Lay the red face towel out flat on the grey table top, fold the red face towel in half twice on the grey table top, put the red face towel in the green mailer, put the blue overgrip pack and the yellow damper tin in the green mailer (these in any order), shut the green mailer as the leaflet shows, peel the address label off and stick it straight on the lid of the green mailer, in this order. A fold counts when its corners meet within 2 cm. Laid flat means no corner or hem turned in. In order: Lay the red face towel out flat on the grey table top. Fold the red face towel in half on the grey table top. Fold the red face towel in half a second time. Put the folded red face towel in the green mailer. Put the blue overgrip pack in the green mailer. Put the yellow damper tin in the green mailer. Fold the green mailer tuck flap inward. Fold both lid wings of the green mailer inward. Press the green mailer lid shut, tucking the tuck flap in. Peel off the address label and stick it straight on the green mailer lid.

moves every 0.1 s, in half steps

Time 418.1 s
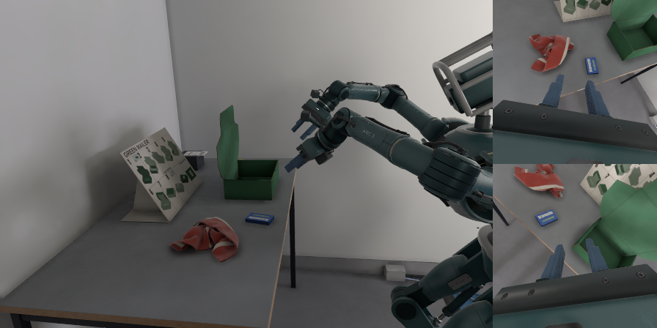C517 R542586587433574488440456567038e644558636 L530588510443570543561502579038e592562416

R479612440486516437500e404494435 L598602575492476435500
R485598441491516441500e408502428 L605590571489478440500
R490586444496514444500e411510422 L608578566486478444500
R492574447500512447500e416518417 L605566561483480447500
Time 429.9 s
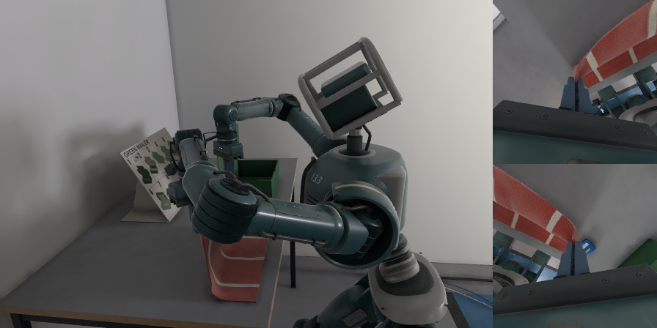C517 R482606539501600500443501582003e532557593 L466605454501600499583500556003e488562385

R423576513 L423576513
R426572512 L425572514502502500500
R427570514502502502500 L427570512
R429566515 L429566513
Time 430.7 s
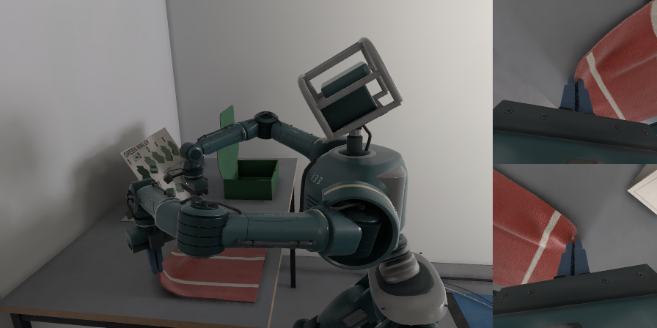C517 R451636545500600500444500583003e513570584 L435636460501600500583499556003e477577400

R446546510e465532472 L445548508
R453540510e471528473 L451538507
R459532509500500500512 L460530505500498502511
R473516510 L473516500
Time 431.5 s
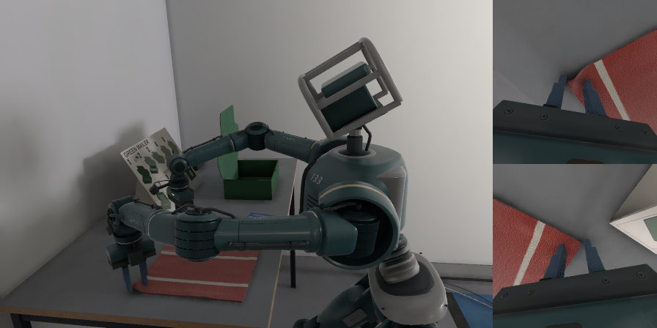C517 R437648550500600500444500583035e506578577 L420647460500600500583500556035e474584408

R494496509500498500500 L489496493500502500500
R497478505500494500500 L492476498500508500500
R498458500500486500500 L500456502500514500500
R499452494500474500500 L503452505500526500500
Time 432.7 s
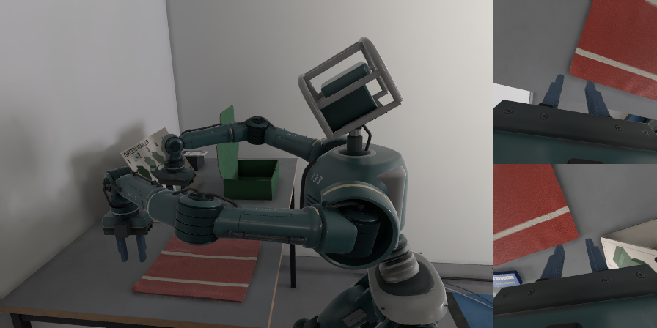C517 R436629547500600500404500527037e506572575 L420629463500600500599500490038e474576412

R500494498 L500494502
hold
hold
R504530493499500496500e493508494 L503530505499500496500
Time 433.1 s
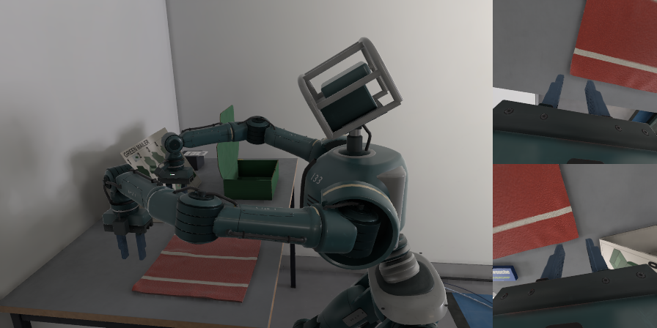C517 R436628546500600500402500518037e506572575 L421627464500600500598500481038e474576412

R505560487498498489500e487522487 L506560510500500490500
R503572486498498489500 L504572511498500489500
R505564489500498492500 L502564509498500491500
R506556493 L503554507e497522514
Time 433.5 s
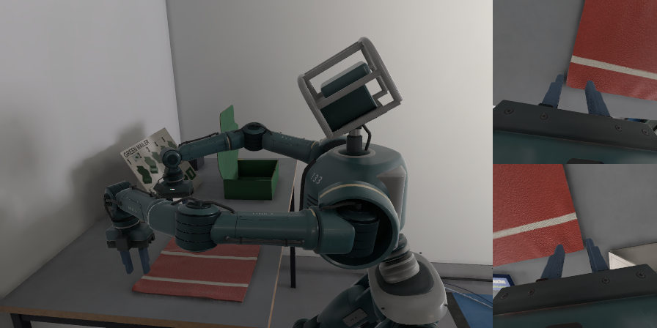C517 R437640544506600499402507517037e503578572 L421639465506600498598493481038e473583416

R501548496500498498500 L502546502500500498500
R500528500 L502528500
R500510500
L500500500
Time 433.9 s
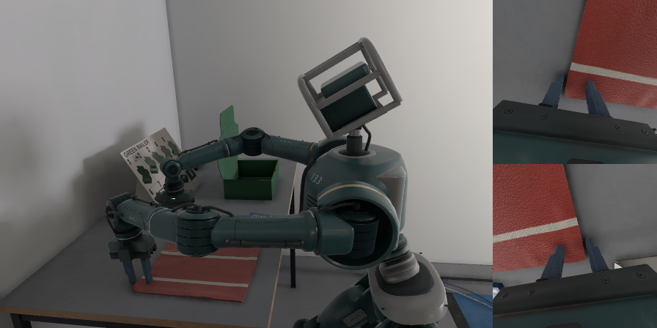C517 R437648543508600499402508516037e502581572 L422647466508600498598492481038e473586417

hold
hold
R500506500 L500506500
R500514500 L500514500
R500516500 L500516500
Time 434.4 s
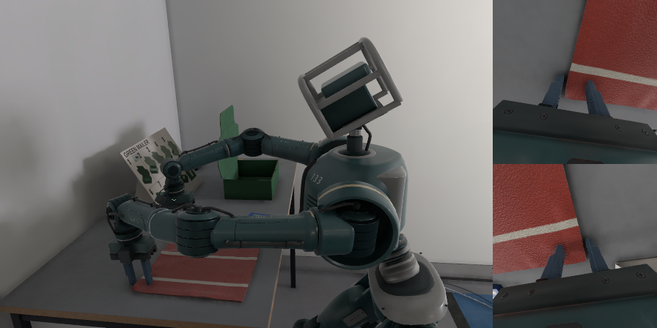C517 R437649543508600499402508516037e502582572 L422648466508600498598492481038e472587417

R500514500 L502512500
R500512500 L502512500
R502512500500500498493 L502512500500500498492
R504510499 L504510499
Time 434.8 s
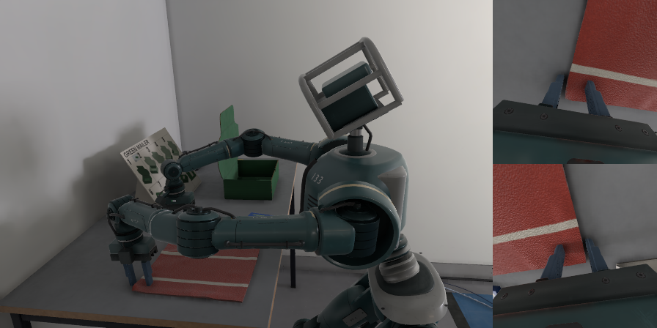C517 R437650543508600499402508516037e502582572 L422649466507600499598493481037e472587416

R508510500498500498486 L509510498498500498485
R511508498 L513508497
R508508500500500500490 L511508498500500498490
R509508498 L511508498
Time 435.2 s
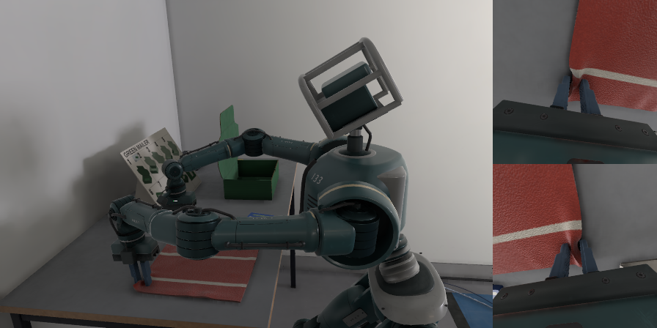C517 R439650543509600498402509516019e503582573 L423649466508600498598492481018e473587415

R506508499500500500494 L509508498500500498494
R509508498 L509508498
R508508500500500500495 L507508497500500500495
R508508500 L509508498
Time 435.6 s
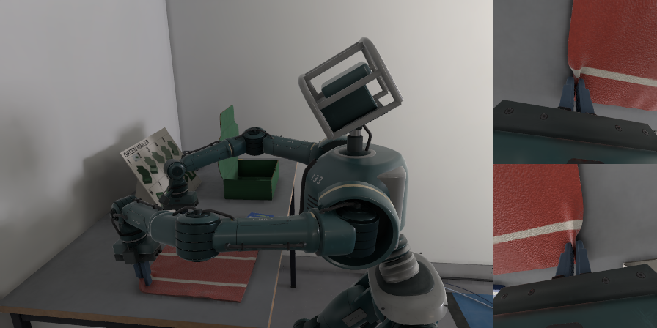C517 R441649543508600498402508516005e504581575 L425649465508600499598492481005e473586413

R508508500 L506508499
L504508499
hold
hold
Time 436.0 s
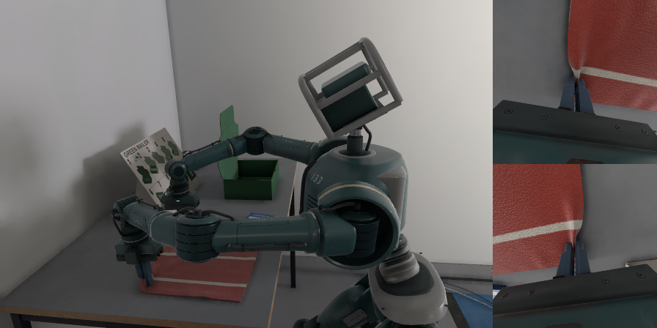C517 R441650542508600498402508516004e504581575 L426649465508600499598492481004e473586412

hold
R515478499500500498500 L513478497498500498500
R530450496 L528450494
R541432493498500498500 L541430493498500498500
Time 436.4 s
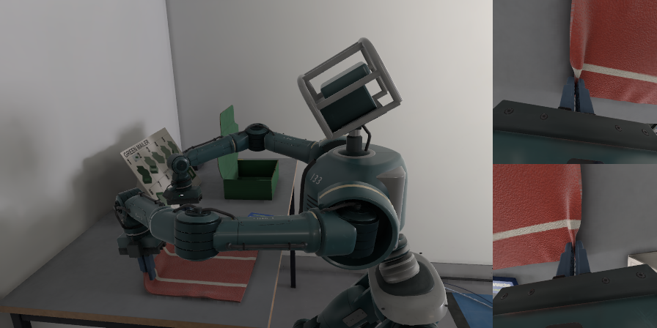C517 R446643542509600499402509516004e506579578 L430642465509600498598491480004e474584409

R551432491499500494500e526460522 L552432489499500496500
R566440490500500492500e531460527 L565440486499500494500e515462460
R579448487500500492500e538468533 L579448485498498491500e518466455
R591466486498500491500e541478538 L592464482498498491500e519478453
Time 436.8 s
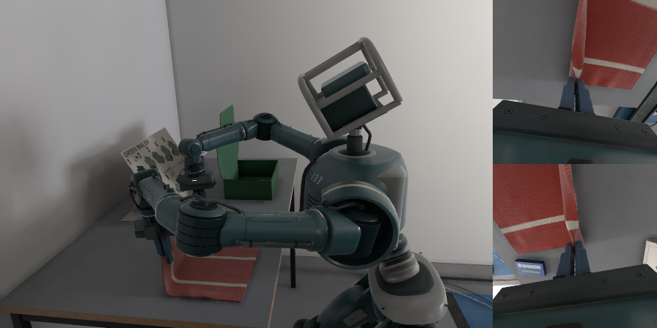C517 R460630539513599498402513516004e513571584 L445629462513599497597487481004e477576400

R598484485498500491500e543488538 L599484481498500489500e520490449
R600504486498500489500e539498537 L601504480498500489500e519500453
R600520486498500489500e534506532 L599520481498500489500e516510456
R591534486498500489500e528512529 L592534482498500489500e514514464
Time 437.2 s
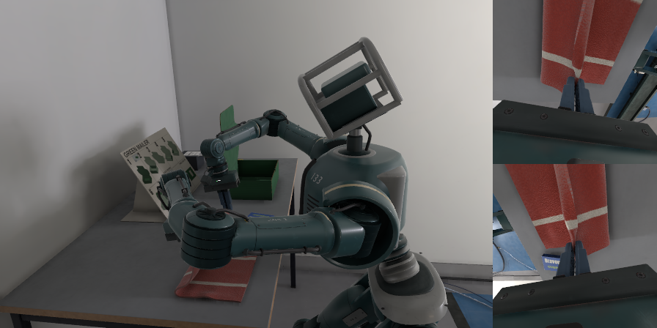C517 R482632536519598497403519516004e522570592 L466631457519598496596481481004e481575390

R581544488498500491500e521518523 L584544484498500491500
R566552490497500493500e514520518 L569550487498500491500
R553552492499500494500 L553552492
R538550494 L539550492499500496500
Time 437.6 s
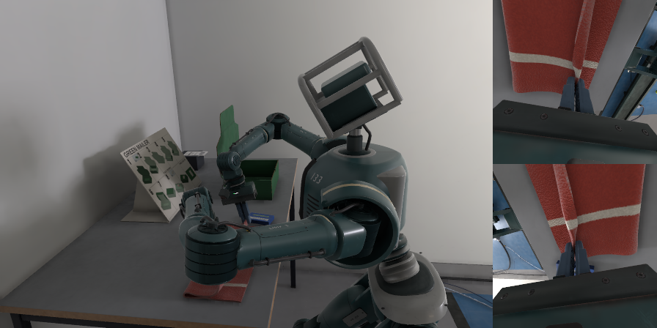C517 R494641534523597497404523516004e525573596 L479640455523597495595477481004e483579384

R528544496498500498511 L528544494499500496511
R519526496 L519526496
R515508497500500498516 L513506497500500500515
R513498499 L513498497
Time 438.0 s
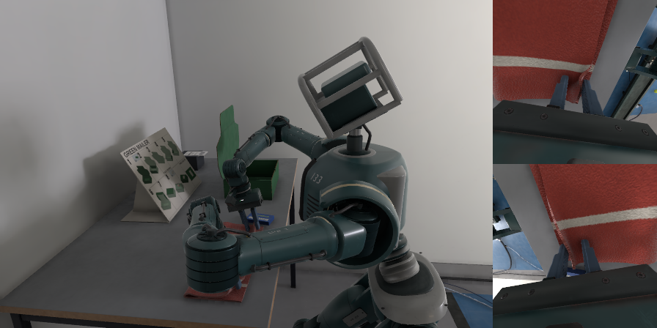C517 R499647533524597496404525516027e526576597 L484646454524597495595475481026e483582383

R513498499500500500513 L513498499500500500513
R515498497 L515498497
R519496496 L519494496500500500503
R523490497 L523488497
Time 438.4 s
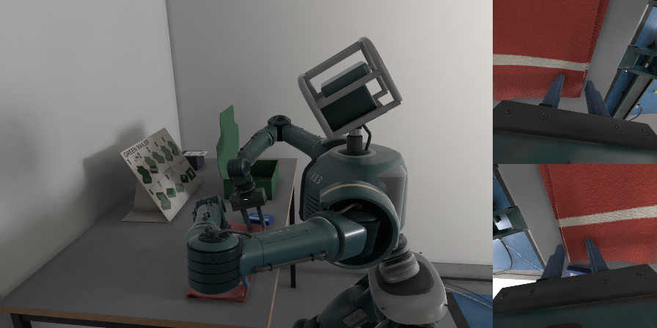C517 R503646533524597496404524516037e527576598 L488645453524597495595475481038e484582382

R525480498 L524480495
R517468498500502500500 L514468493
R507458497500508500507e512478501 L502456490502500500512
R493456503500520500500e516476502 L484452482506500501500
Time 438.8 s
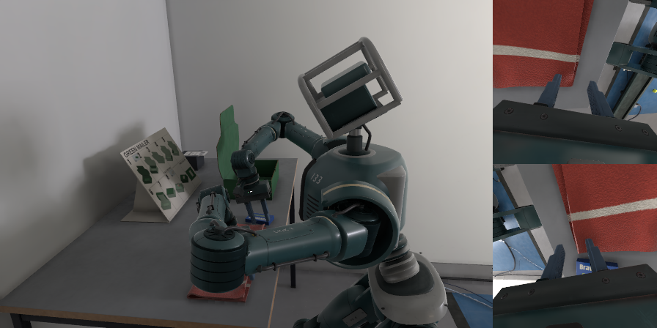C517 R506638532524597495405524520041e530573599 L490637451523597496595476481050e486579380

R487462505502534500500 L465454472510498502500
R482474506502546500500 L454464459514498503500e540498450
R482484508502556500500 L449472452517498506500e547504445
R484490509503562503500 L446476447519498506500e552510444
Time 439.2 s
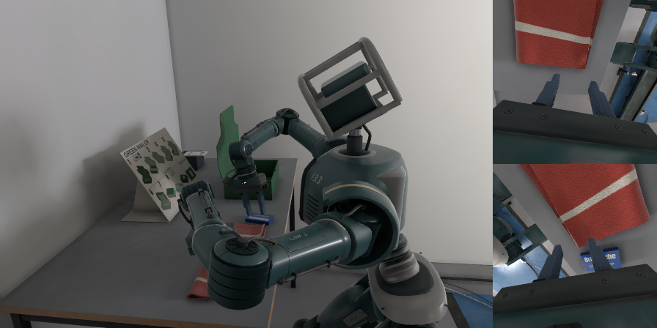C517 R503634534521597490416523549044e534570601 L481630443521598506596481480050e494579369

R484492509503564503500 L447478445519496506500e550512452
R482492508503562503500 L447478443517496506500
R481492510502562502500 L445478444517498508500
R483492511502562500500 L445478444517498508500
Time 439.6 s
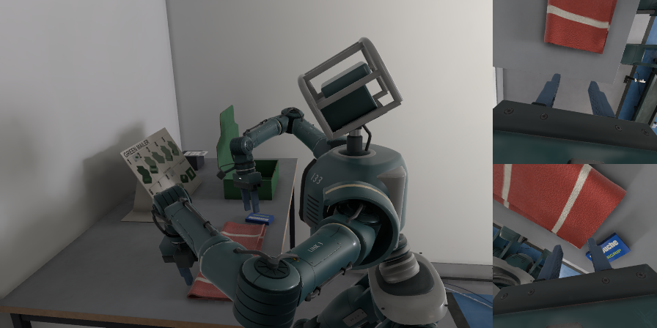C517 R498632536511598484452519586044e539570603 L467625430515596522597489480050e504582360

R483492511504564501500e517492506 L447476445519498506500
R481492510503564503500e518488504 L447476445519498506500
R481492510503562503500 L447476445517496506500
R483492511503562503500 L447476445517496506500
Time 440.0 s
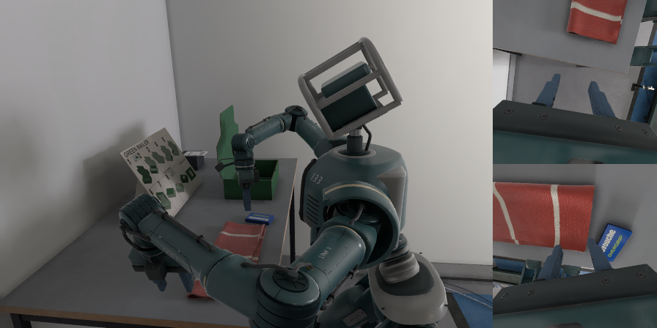C517 R494630538502599485497515599044e543569604 L456619418511593535598496481050e509584356

R483492511502558502500 L450478448517498506500
R490494506502536500500 L469488466511498505500
R497498503500514500500
R500500502500502500500
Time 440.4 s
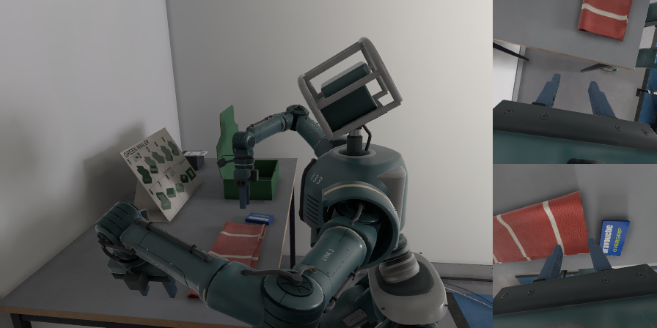C517 R493629540497599486519515597044e544568604 L450617412508590542598499482050e510585355

hold
L500500500
hold
R502514498
R506540499
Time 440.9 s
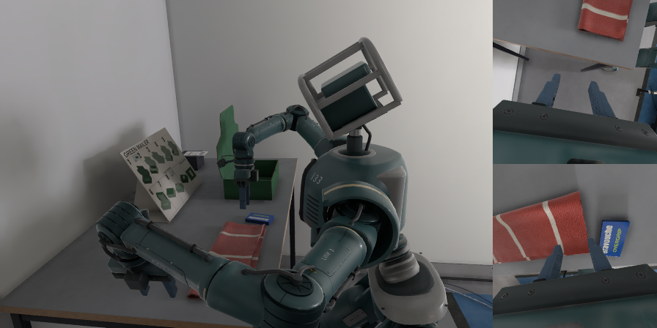C517 R493630540498599486519514597044e544569604 L450617412508591542598499482050e510585355

R506558501500502500500e497514503
R506558501e494512501
R504552501
R504546501
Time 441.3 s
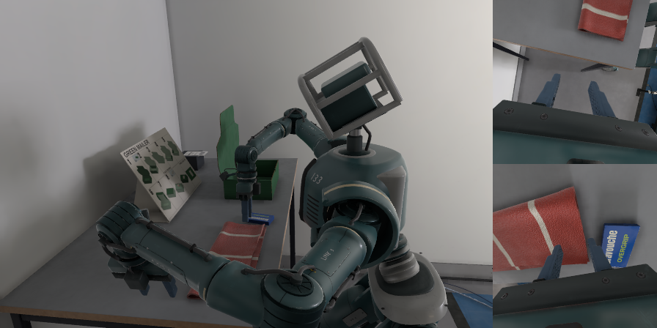C517 R494642540498599486520514597044e542572605 L450617412508591542598499482050e510584355

R502534500
R500516500502500502500
hold
R500498500500500500500
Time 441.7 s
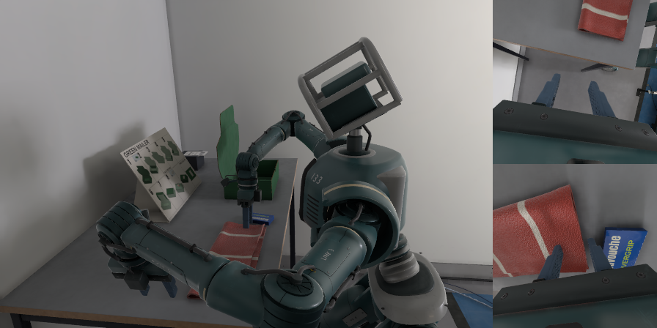C517 R494647540497599487520514597044e542574605 L450617412508591542598499482050e510585355

hold
hold
R500504500
R500512500
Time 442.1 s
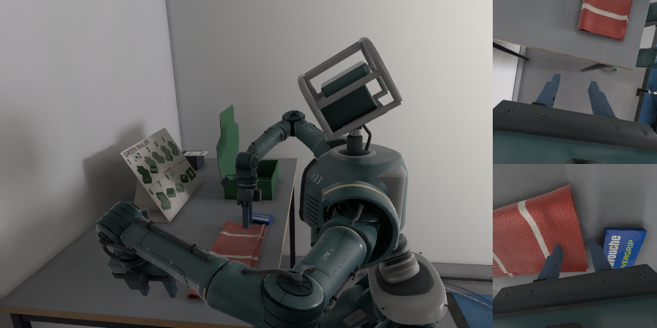C517 R494647540497599486520514597044e542574605 L450617412508591542598499482050e510585355

R500516498
R500514498
R500510500
R500508500
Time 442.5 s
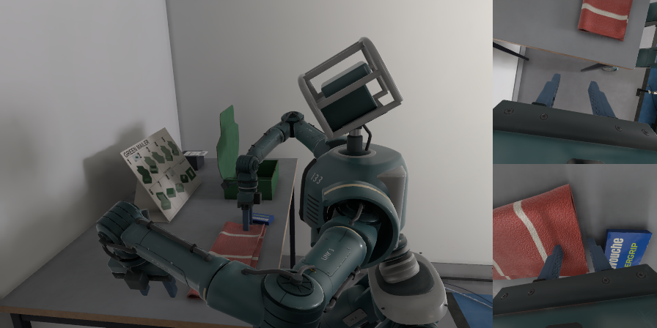C517 R494649540497599487520514597044e541574605 L450617412508591542598499482050e510584355

R500508498500500500491
R499506494
R498506489498500500482
R497504487
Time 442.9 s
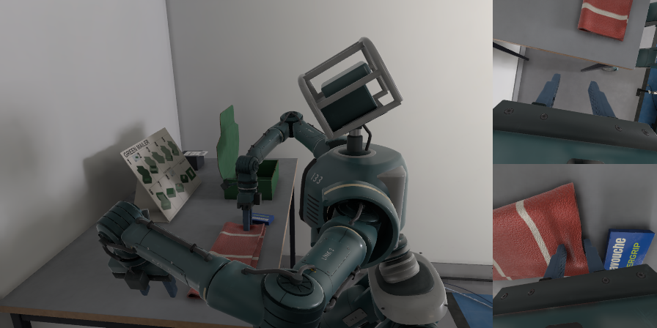C517 R494649538497599487520514597027e539574604 L450617412508591542598499482050e510585355

R498502489500500500490
R498502489
R500504492500500500491
R498504491
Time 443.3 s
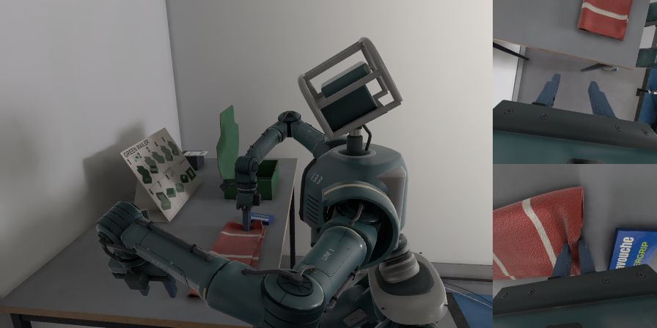C517 R494649536497599486520514597012e537574603 L450617412508591542598499482050e511585355

R500504492500500498494
R499504494500500498494
R501506496500500500495
R500506498500500500495
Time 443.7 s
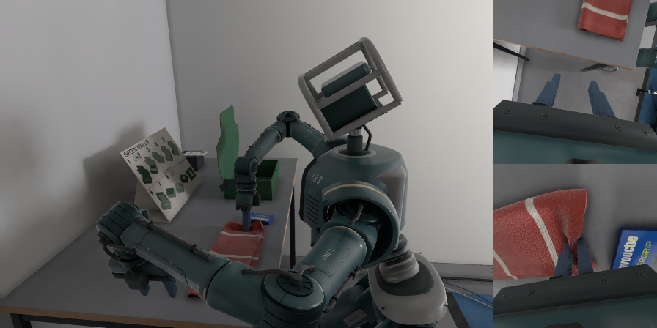C517 R493649535497599487520514597010e536573602 L450617412508591542598499482050e510585355

R500506498500500498495
hold
hold
R498474489
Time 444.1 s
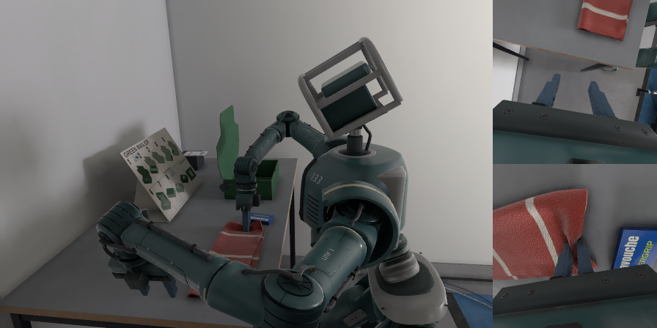C517 R493649535497599487520514597010e536573602 L450617412508591542598499482050e510585355

R498448475
R496436462502500500495
R495434452502500498495
R491432441502500498500e461450454
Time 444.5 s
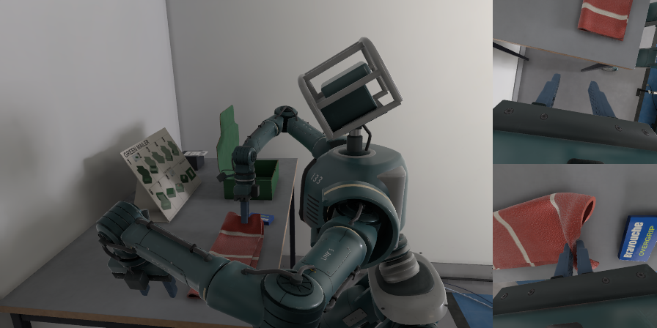C517 R492636527497599488520513597009e532567598 L450617412508591541598499482050e510585355

R489434432502500498500e457446445
R487442423502500498500e453450436
R485452414504500499500 L500500500
R482464406504500499500
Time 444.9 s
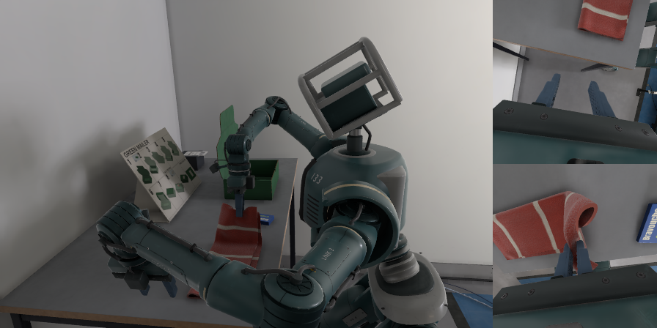C517 R490625513498600490520510597009e521556584 L450617412508591541598499482050e510585355

R484476400504500499500
R484492398e449478400
R483504396502500500500
R482518399504500499500
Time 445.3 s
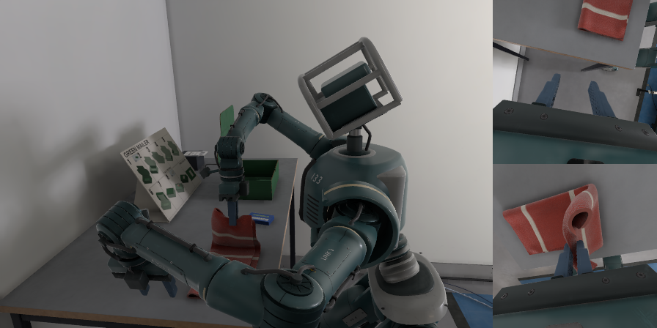C517 R485621489499600494520506598009e509551562 L450617412508591541598499482050e510584355

R481530401504500499500
R483538410504500501500
R486542419502500500500e475520410
R485550429502500500500
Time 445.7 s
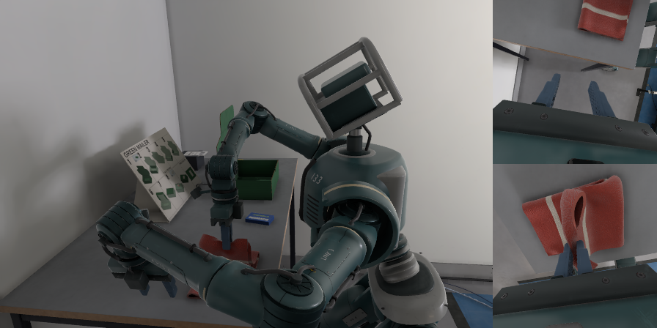C517 R482628469500600498520502598009e501555541 L450617412508591541598499482050e510584355

R487552438502500500500
R491552451502500500500
R490550461502500500500
R493546470
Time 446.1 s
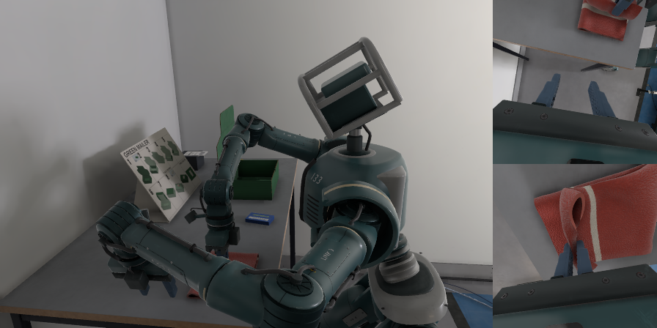C517 R480638458500600499520500598009e498562527 L450617412508591541598499482050e510584355

R496542474500500500512
R496526483
R497508485500500500516e502502482
R497500487
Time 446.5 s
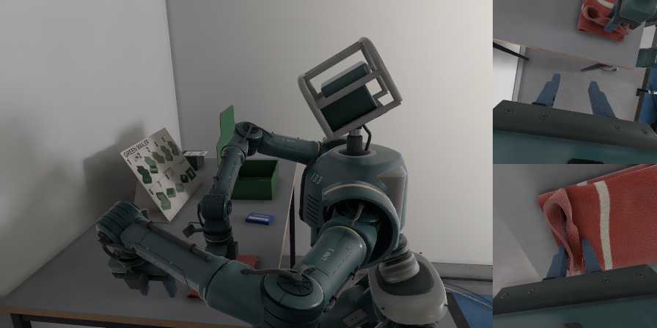C517 R478645453501600500520500598029e497566522 L450617412508591541598499482050e510584355

R497500487500500500512
R497500487
R498496483500500500504
R497490479
